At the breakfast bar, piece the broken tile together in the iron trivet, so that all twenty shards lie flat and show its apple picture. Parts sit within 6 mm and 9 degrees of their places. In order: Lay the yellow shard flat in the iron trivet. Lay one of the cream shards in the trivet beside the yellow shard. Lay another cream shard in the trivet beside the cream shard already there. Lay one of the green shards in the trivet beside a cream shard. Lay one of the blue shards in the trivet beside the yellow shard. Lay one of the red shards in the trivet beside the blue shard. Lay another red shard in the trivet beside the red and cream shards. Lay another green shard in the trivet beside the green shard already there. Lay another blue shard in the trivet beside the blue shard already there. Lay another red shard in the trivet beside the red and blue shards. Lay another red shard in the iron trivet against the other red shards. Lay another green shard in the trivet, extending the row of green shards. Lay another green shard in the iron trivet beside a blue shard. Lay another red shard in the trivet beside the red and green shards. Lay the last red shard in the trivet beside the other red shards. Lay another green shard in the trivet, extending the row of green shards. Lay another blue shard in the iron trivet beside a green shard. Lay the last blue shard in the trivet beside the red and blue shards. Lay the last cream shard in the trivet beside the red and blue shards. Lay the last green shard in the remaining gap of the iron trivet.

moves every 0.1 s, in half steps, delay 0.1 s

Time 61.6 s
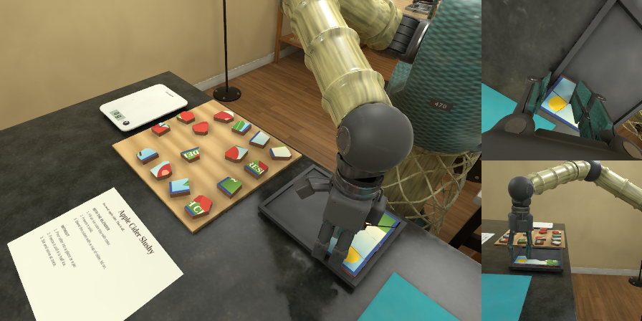C543 R545617326499600500547500588049e537533443

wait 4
R500500502
hold
hold
hold
R494486504500502500508
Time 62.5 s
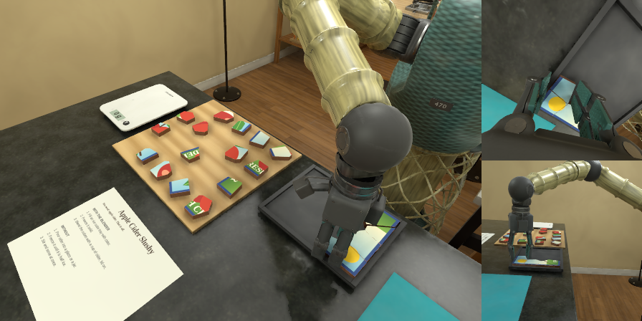C543 R545617326499600500547500588049e537533443

R480472511500504500500
R445470531500512500500e480496537
R412480548500520500500e466500554
R393490559500526498500e463502562
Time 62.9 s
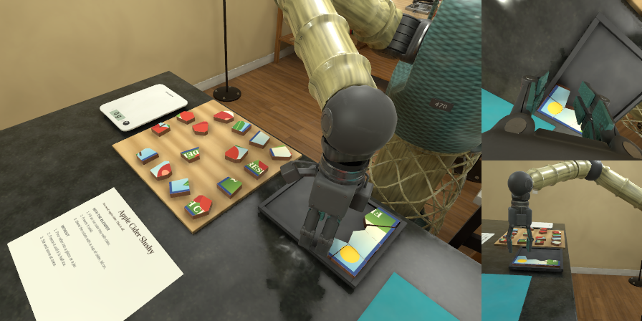C543 R531612334500600500556500583057e533532450

R393494561500526498500e467502562
R395496559500526500500e469506558
R393498559500526502500e472506553
R393498561500526502500e472510551
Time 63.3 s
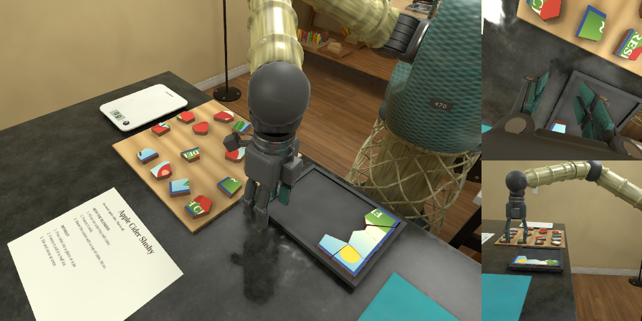C543 R508612347500600500571500570057e526533463

R393500561502528500500e476512549
R393500559500526500500e478512543
R393500559500526500500e480512541
R393500559500526502500e482514537
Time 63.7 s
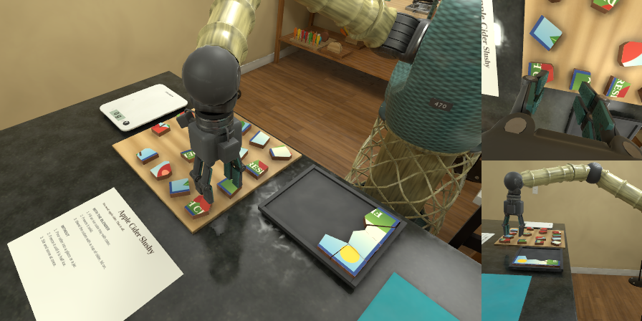C543 R488612359501600500583500556057e521536474

R393502559502526502500e483518531
R395508559502526500500e485520529
R400508555500524500500e485520523
R422512544500520502500e489518517
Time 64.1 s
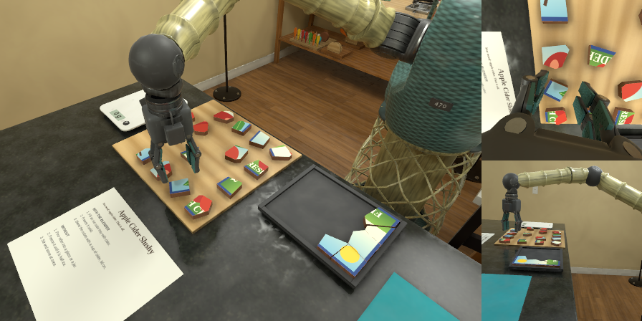C543 R463613374501600500593499538057e518540480

R451514528500512502500
R478512511500506502500
R494506502
R502502500
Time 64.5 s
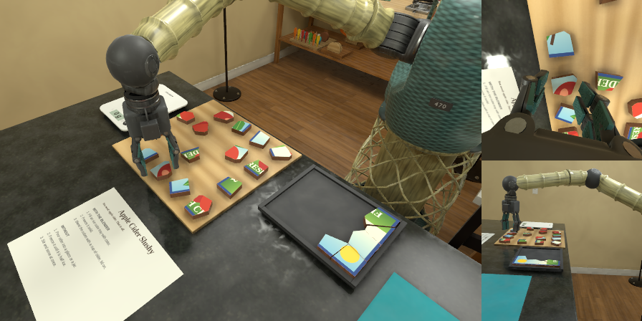C543 R458616377500600500594500534057e517543481

hold
R502500500
hold
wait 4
R504498498
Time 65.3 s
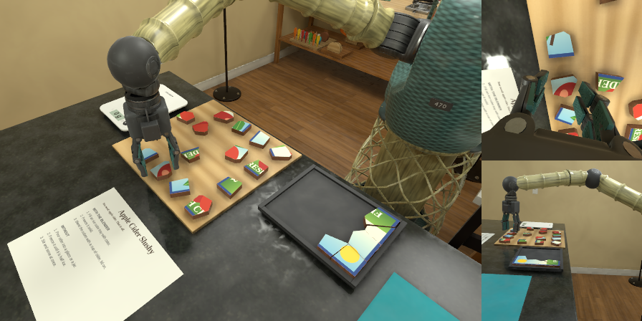C543 R458616377500600500594500534057e517542481

hold
hold
hold
R500506500
R502516498
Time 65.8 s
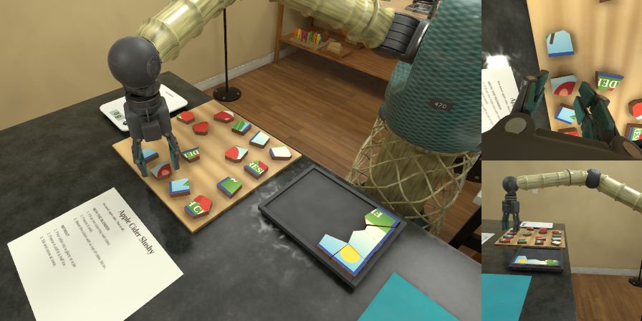C543 R458616377500600500594500534057e517543481

R502518498
R502514498
R502506500
hold
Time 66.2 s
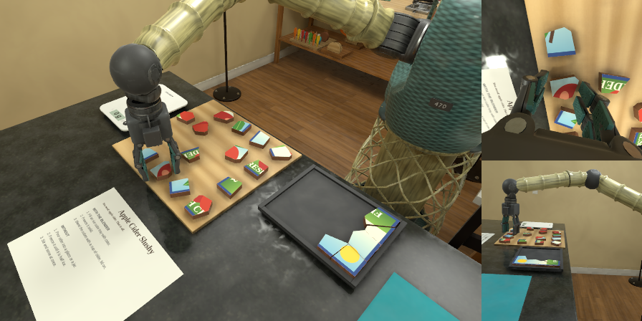C543 R458620376500600500594500534057e516544481

hold
R500500500500500500487
hold
hold
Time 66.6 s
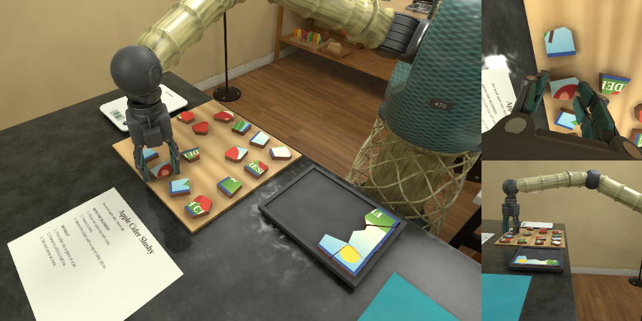C543 R458620377500600500594500534047e516544481

R502498500500500500496
hold
hold
R508484498500496500500
R520468491500490500500
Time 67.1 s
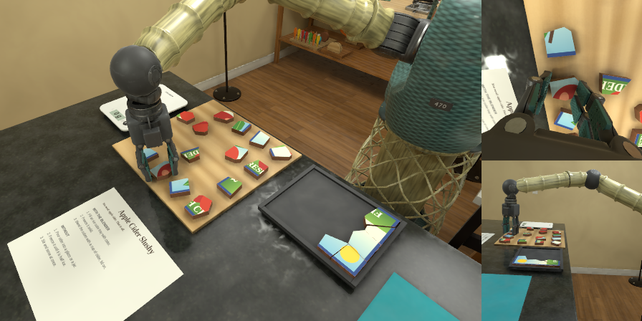C543 R458620377500600500594500534047e516543481

R555464477500472500500e508482500
R590472462502452502500e508484498
R612482453502440502500
R618486450500436500500
